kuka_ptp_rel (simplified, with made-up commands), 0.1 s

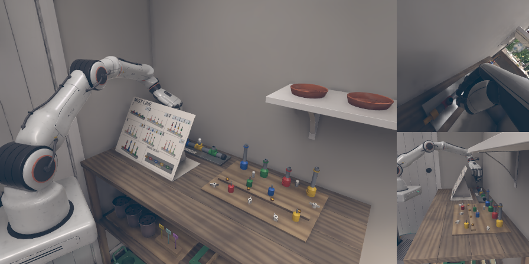R joints -40 53 53 -65 91 71, 712 370 126, 0 0 -100, 66 -75 0, 2, tips 22 54 177, 34 77 178, 8 77 178, -14 60 85, -30 58 77. Torso joints 488. Base. Camera 110 -727 639, 52 74 -41, 82 -57 2

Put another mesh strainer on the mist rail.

PTP_REL {A1 -0.20, A2 0.57, A3 -0.24, A4 -0.41, A5 -0.24, A6 0.67}
GRIP(0.0)
